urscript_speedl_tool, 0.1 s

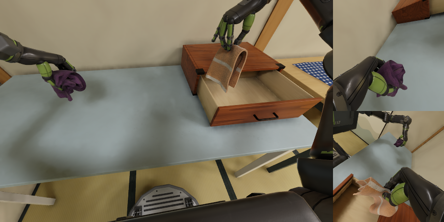R 220 168 446, 1 100 -1, -99 0 -14, 4, tips 15 27 124, 21 46 124, 4 47 126, -12 47 122, -27 88 110. L -366 264 365, 0 100 0, -38 0 -92, 37, tips 20 -20 125, 21 -72 125, 4 -72 125, -13 -72 122, -27 -74 109. Base. Head -8 49. Camera 465, 0 76 65, 100 0 0

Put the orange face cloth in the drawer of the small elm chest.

speedl(in_tool([0.000, 0.000, 0.000, 0.00, 0.00, 0.00]), a=5) # right
rq_move(255) # right
set_thumb([0.000, 0.000, 0.000]) # right
set_index([0.000, 0.000, 0.000]) # right
set_middle([0.000, 0.000, 0.000]) # right
set_ring([0.000, 0.000, 0.000]) # right
set_little([0.000, 0.000, 0.000]) # right
speedl(in_tool([0.000, 0.000, 0.000, 0.00, 0.00, 0.00]), a=5) # left
rq_move(163) # left
set_thumb([0.000, 0.000, 0.000]) # left
set_index([0.000, 0.000, 0.000]) # left
set_middle([0.000, 0.000, 0.000]) # left
set_ring([0.000, 0.000, 0.000]) # left
set_little([0.000, 0.000, 0.000]) # left
set_base([0.002, -0.028, 0.00])
set_head([0.00, 0.00])
